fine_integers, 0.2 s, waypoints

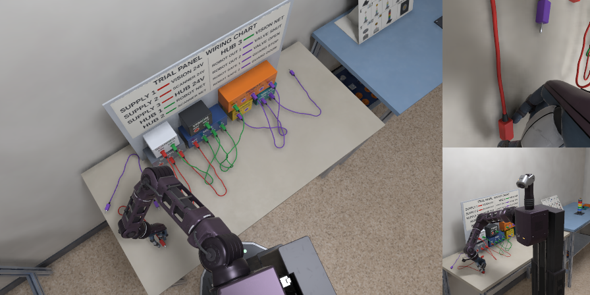R 277 -319 18, -6 68 -73, -73 -53 -44, 15, tips 13 19 105, 13 57 105, 6 37 57, -8 34 50, -18 33 46. Base. Camera 83 -109 1322, -13 -36 -92, -93 36 -1
27691,-31862,1806,-22525,9415,4399,1547,1297,1915,10455,1273,5700,10464,580,3743,5683,-810,3443,5015,-1826,3300,4588,0,0,0

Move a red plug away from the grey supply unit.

27654,-31876,1986,-22526,9417,4403,1893,1336,1878,10459,1243,6390,10523,536,3641,6141,-809,3431,5406,-1834,3313,4695,22,-6,3
